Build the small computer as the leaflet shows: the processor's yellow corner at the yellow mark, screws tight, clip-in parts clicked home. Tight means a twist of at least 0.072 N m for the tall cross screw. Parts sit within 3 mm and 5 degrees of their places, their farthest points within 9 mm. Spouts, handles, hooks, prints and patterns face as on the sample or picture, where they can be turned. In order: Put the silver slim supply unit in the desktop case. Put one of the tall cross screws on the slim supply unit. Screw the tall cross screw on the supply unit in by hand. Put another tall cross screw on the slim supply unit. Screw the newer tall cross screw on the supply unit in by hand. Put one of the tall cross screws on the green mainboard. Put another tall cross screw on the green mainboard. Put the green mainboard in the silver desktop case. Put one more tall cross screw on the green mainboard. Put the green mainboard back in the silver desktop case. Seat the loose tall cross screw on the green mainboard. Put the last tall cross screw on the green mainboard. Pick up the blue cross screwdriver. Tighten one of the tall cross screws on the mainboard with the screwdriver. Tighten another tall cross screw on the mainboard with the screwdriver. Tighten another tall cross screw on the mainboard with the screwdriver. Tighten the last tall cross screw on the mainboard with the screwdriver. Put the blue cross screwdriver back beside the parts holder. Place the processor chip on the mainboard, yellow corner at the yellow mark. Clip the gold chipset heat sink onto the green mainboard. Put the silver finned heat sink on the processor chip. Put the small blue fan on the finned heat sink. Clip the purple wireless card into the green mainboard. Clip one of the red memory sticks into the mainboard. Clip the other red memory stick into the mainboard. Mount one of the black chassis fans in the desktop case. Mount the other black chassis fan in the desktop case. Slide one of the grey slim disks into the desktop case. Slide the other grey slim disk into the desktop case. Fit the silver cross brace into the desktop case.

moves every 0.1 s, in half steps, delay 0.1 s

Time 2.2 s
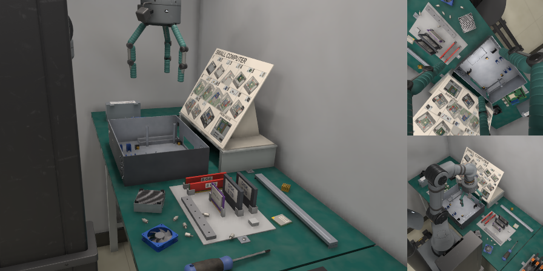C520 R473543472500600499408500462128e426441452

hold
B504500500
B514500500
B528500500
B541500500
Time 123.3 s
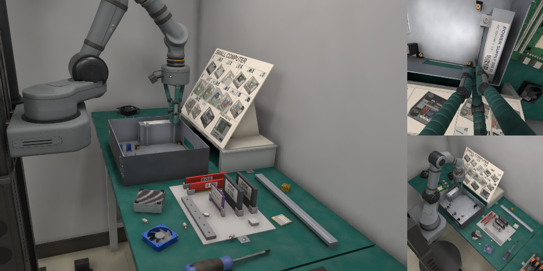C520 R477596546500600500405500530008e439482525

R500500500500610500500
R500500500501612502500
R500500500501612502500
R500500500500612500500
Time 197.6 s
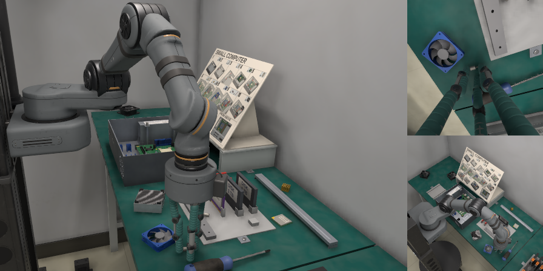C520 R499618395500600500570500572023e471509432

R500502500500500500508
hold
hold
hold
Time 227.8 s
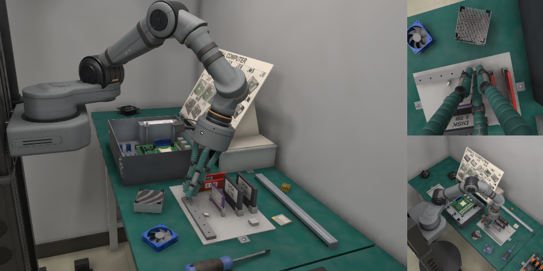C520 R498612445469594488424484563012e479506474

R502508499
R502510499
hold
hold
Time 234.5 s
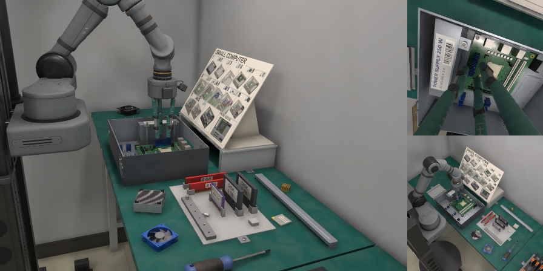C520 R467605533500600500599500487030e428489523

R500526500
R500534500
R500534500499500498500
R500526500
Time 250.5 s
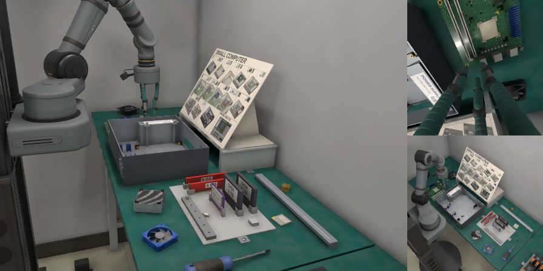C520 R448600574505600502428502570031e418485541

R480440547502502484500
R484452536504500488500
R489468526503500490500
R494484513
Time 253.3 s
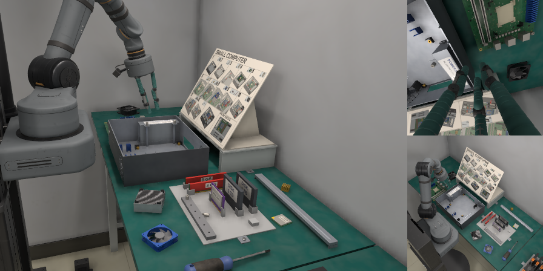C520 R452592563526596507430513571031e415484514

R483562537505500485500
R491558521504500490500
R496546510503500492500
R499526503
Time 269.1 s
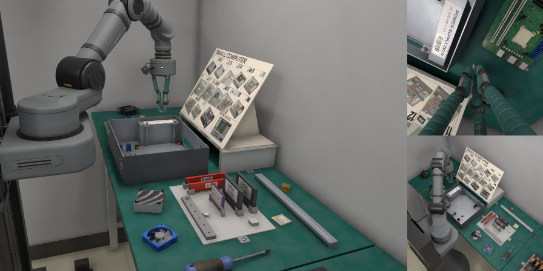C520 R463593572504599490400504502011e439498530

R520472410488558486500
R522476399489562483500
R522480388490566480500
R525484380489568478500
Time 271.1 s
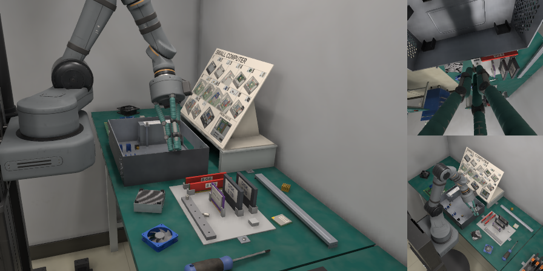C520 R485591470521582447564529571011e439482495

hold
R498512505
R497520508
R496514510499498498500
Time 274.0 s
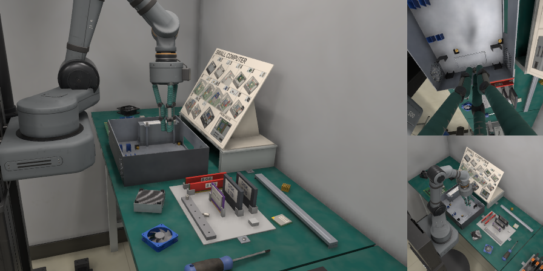C520 R475586497505599486561508579012e429477489

R455504630510500503500
R457504629508500503500
R455504630508500503500
R455504630510500503500
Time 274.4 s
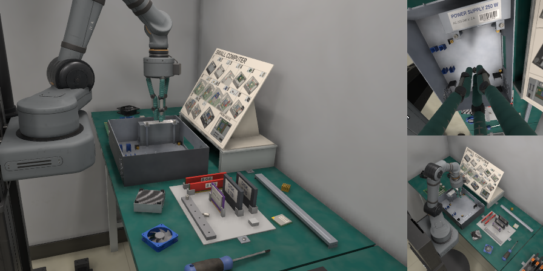C520 R465586524504599490561506579012e427479499

R456504627510500503500
R459506624508500503500
R464514609507500501500
R471522589507500501500
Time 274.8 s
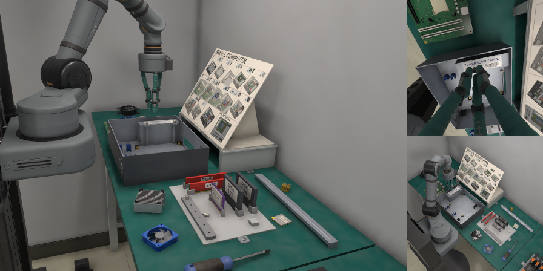C520 R456587551502600494561504579012e427485512

R481534559507502501500
R491550536
R500570515504500500500
R501580504504500500500
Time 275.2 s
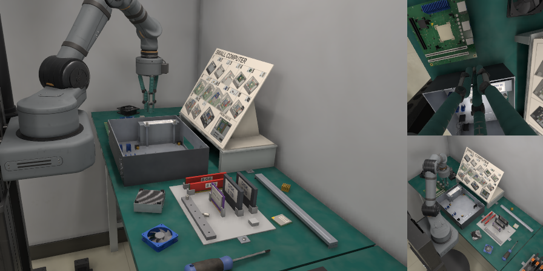C520 R451594565501600497561502579012e427491522

R502570499504500500500e508530520
R502552499
R502526499502500499500
hold
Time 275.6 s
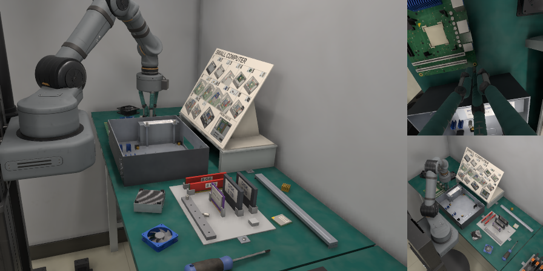C520 R451609565500600499561501579012e429497527

R502500499
hold
hold
R500504500492500497500
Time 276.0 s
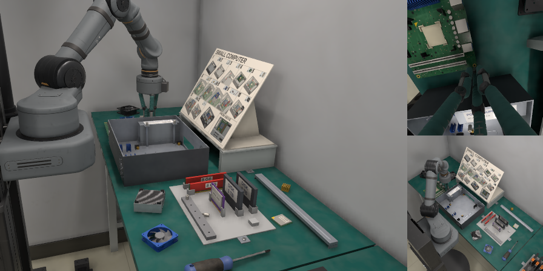C520 R451610565500600500561500579012e429497527

R500508500485500495500
R498510501483500494500
R498510501484500493500
hold
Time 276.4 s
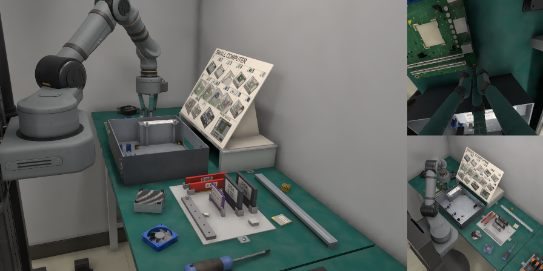C520 R451611565504599490561506579012e429500531

R498500501497500499500
hold
hold
R503502501
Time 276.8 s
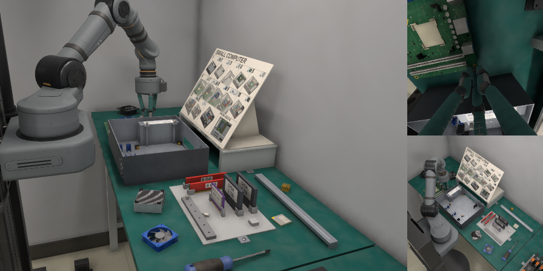C520 R451612565505599487561507579012e428502533

R503504501
R503504501
R501504502
R500504500
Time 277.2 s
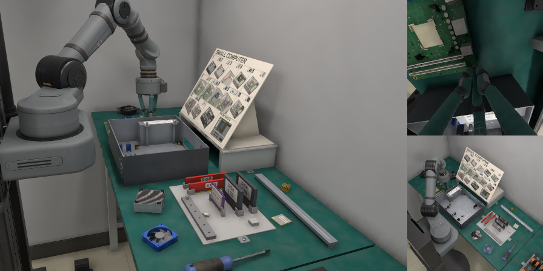C520 R451612566505599487561507579012e428503534

R500504500
hold
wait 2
R500502500
R499504498
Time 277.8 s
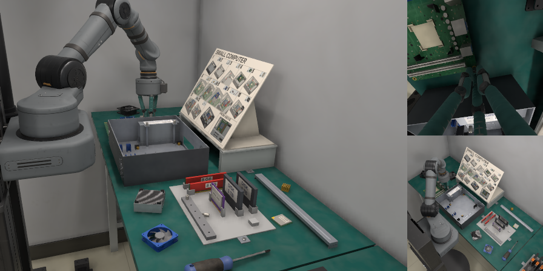C520 R451613566505599487561507579012e429503534

R499504498
hold
R500502500
hold
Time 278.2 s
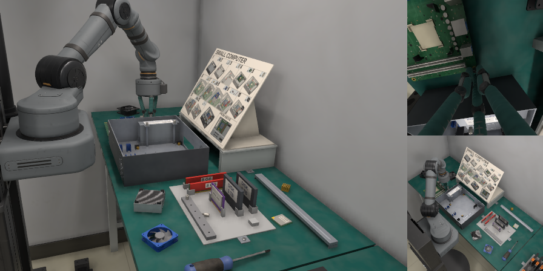C520 R451614566505599487561507579012e429503534

hold
hold
R500500500500500500510
R500500500500500500504
hold
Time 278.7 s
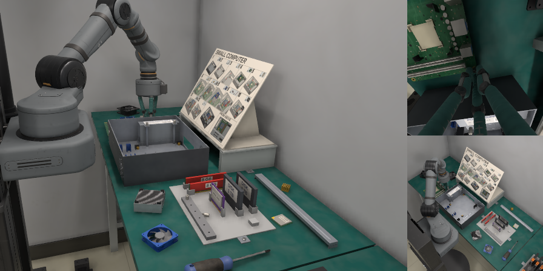C520 R451614566505599487561507579012e429503534

hold
hold
hold
R500484500
R498470501500502500514
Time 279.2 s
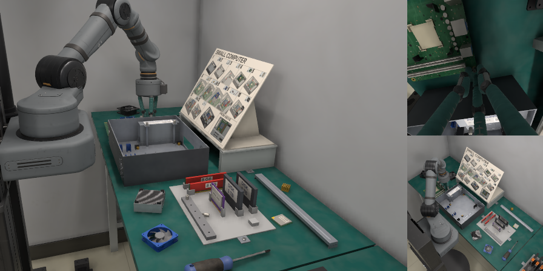C520 R451614566505599487561507579016e429503534

R495460504502510499500
R490460508504520499500
R480464519506532498500
R467472531506540498500
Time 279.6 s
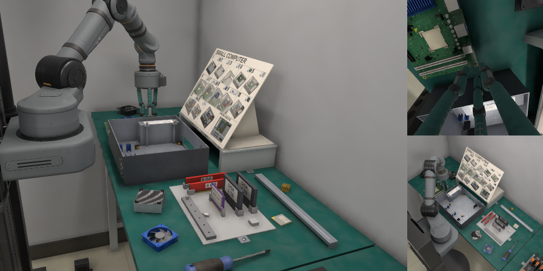C520 R449605567504599489569505572030e427499531

R450482546506550498500
R437492558507560497500
R427502566510566498500
R426508568511570500500
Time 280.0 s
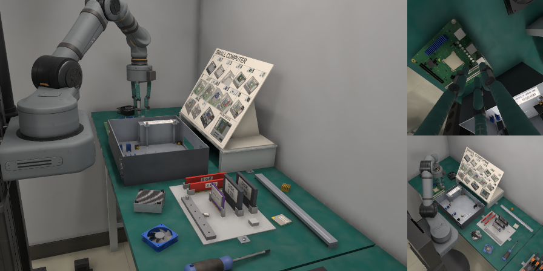C520 R438602577503600493592500540030e420500533

R431512564509566501500
R439512557509558501500
R454508542507544501500
R470504527505530502500
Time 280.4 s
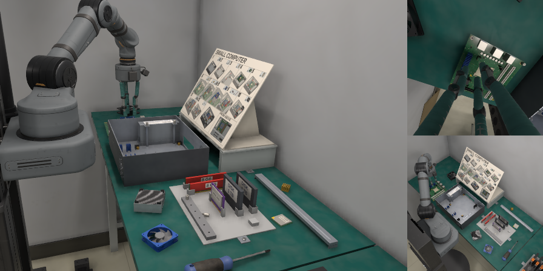C520 R424604590501600498600499495030e412506539

R486502514503514501500
R496500506
hold
hold
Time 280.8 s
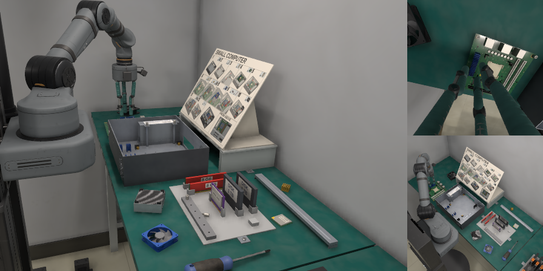C520 R421605593500600499599500485030e410508540

hold
hold
R502514499500502500500
R502528499
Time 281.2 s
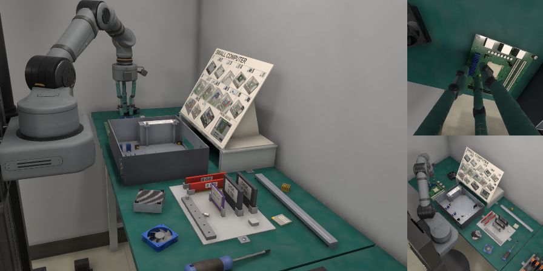C520 R421605593500600500599500485030e410508540

R502536499
R500534500
R500526500
R500518500
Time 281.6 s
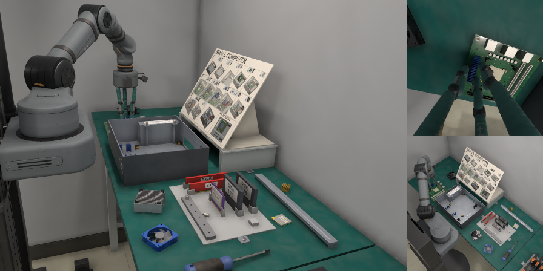C520 R421612593500600499599500485030e411511542

R502510499
hold
hold
R498498501500500500470
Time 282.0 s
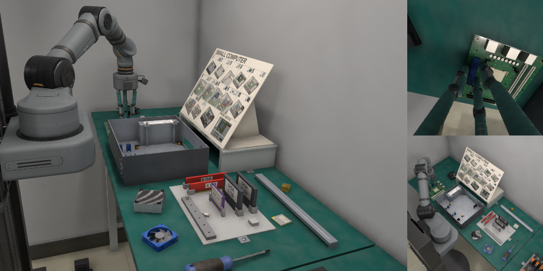C520 R422614593500600500599500485030e411512542

hold
R500500500
hold
hold
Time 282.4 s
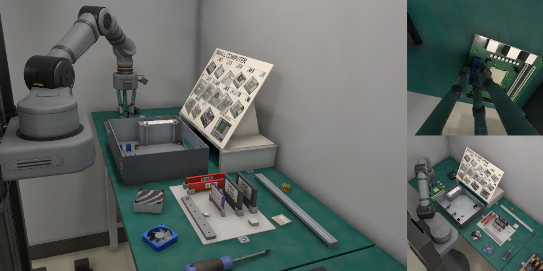C520 R421613593500600500599500485022e411512542

hold
hold
hold
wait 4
R500484500
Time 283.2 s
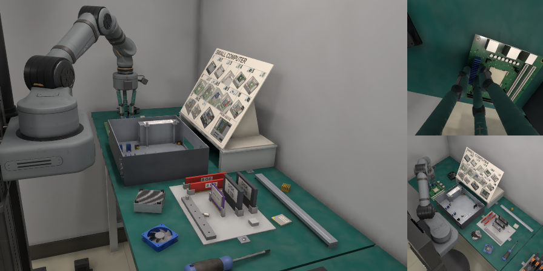C520 R421613593500600500599500485022e411512542

R500468500
R500454500
R501446497
R506436493
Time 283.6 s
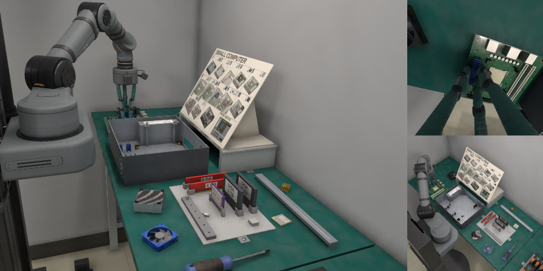C520 R422607593500600500599500485021e411509541

R510428487
R515432479
R519440471
R526450462
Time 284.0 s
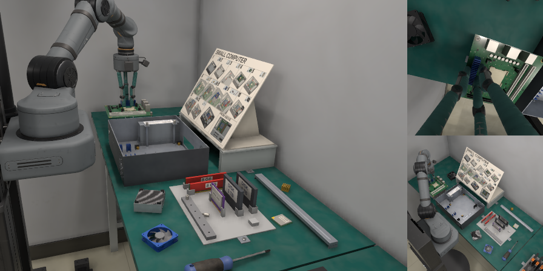C520 R424593589500600500599500485021e411502536

R533456454e507468463
R541466442498498501500e511468457
R546474432e513466452
R553484423
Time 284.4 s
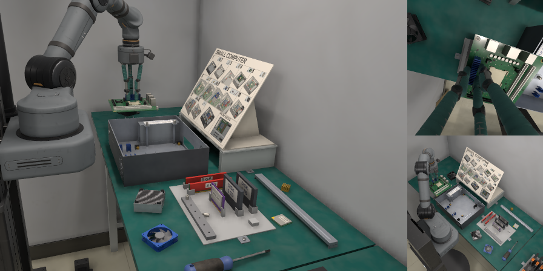C520 R432584579500600501599500486021e413494527

R559492416
R567502409497500499500
R571508403
R574514395
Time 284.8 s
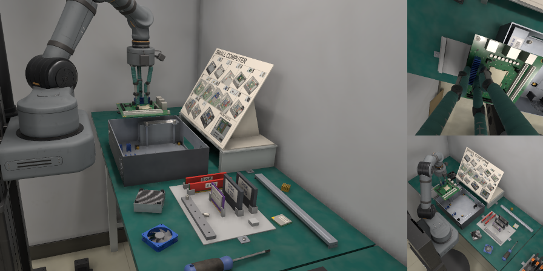C520 R445584561499600501599501486021e417487515

R579514391497500499500
R574514395
R566512407497498499500
R549510429
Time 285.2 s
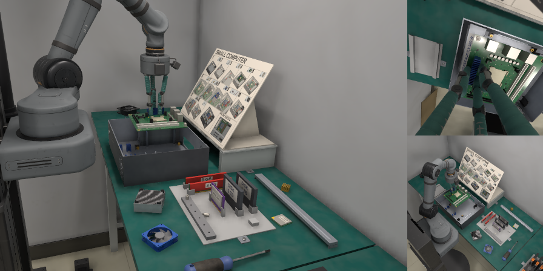C520 R461587538499600501599501486021e424483505

R534506452
R516502476
hold
R500498500
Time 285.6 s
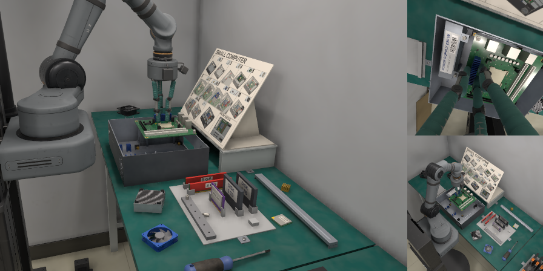C520 R467589530499600501599501487021e429482500

hold
hold
R499514503
R498532505497500499500
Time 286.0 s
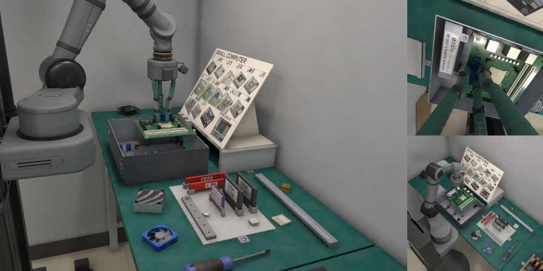C520 R467589530500600501599501487021e429482501

R499546507
R499548509
R499544507499502498500
R498538505
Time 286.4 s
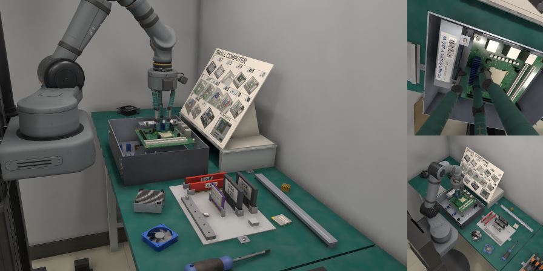C520 R467599531499600500599501487021e432485505

R500534504
R503532501
R504528500
R504524499
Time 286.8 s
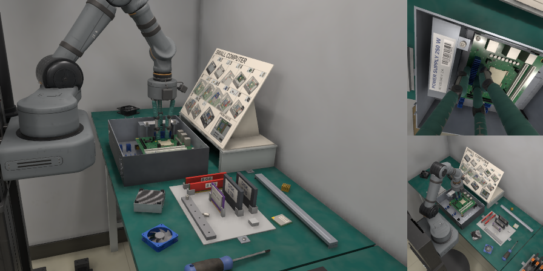C520 R467607532500600500599500486021e436489508

R502520499
R500516500497500499500
R500510500
hold
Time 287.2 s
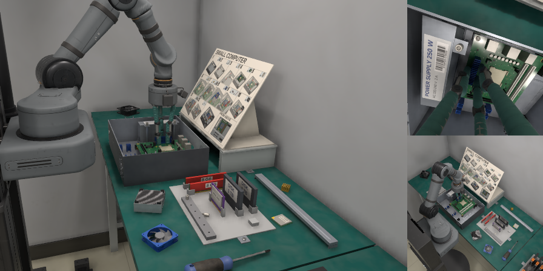C520 R467611532500600499599500486021e439491510

hold
hold
R498500501
R498502501500498500500
hold
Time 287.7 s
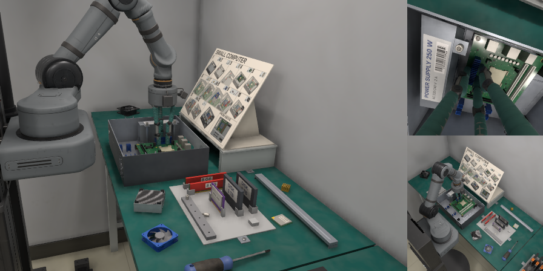C520 R467612532500600499599500487021e439492510

hold
R500498500
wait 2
R498500501
hold
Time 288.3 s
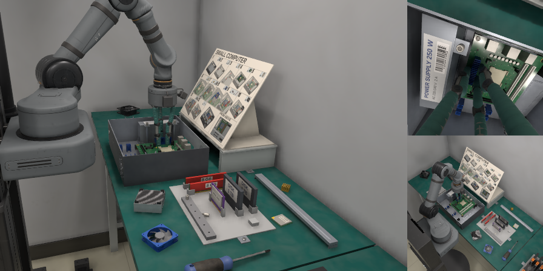C520 R467612532500600499599500487021e439492510

R500500500
hold
hold
hold
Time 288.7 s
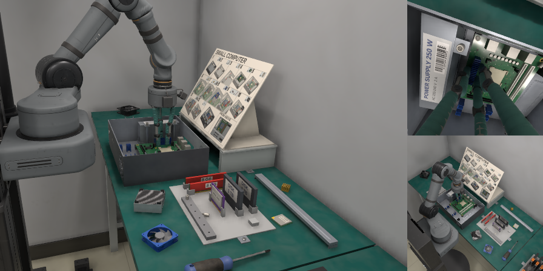C520 R467612533500600499599500487022e439492511

R500498500499500498500
R500500500499500496500
hold
R497502499
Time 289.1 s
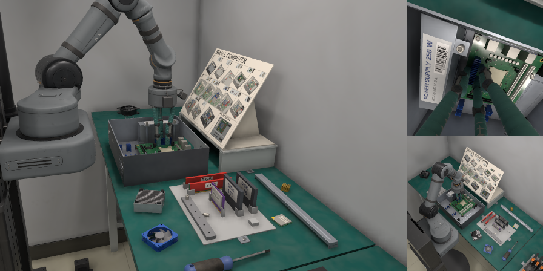C520 R467613533501600499599499487022e439492511

R499504498
R499504498
R500502500
R500504500
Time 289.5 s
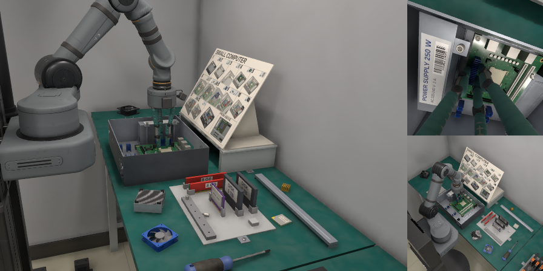C520 R467613533501600499599499487022e439493511

hold
R500498500
hold
hold
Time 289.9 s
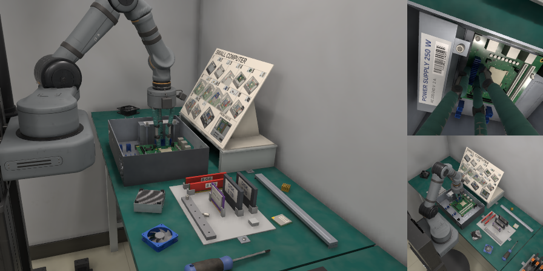C520 R467613533501600499599498487021e439493511

hold
hold
hold
R500502500500500500510
R499502498500500500508
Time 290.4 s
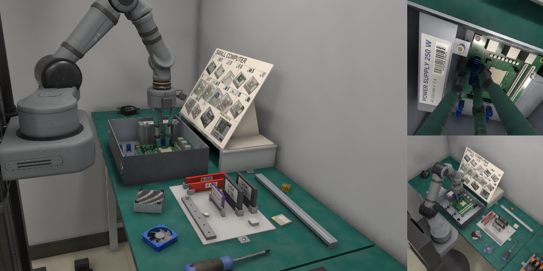C520 R467613533501600499599499487022e439493511

hold
hold
hold
hold
R500484500
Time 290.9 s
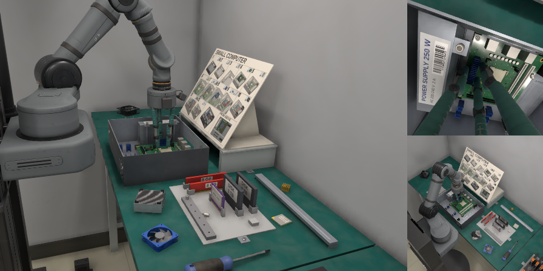C520 R467614532501600499599499487030e439493511

R500468500
R499458498500496500500
R502460495500492500494
R511470480500480500500
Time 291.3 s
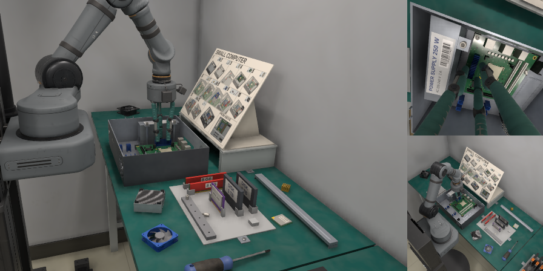C520 R467607532502600499599498489030e436490509

R523482465500466500500
R536494445499452503500
R545504430499440503500
R553514423498432501500
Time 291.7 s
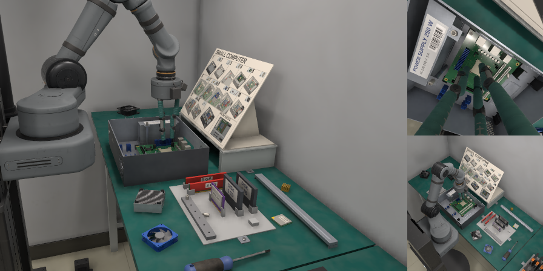C520 R473604523501600499598499517024e438486504

R554516420500428500500
R548514422500432500500
R543512431500440500500
R534510450498454501500
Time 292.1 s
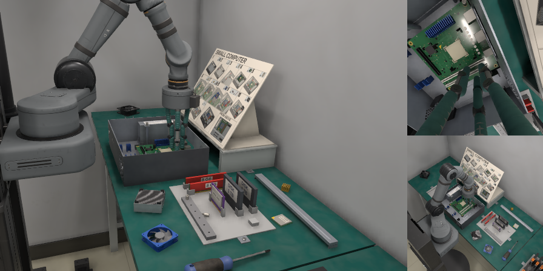C520 R483607507500600500578500562024e449486496

R521506468498470501500
R509504485500484500500
R502502495
hold
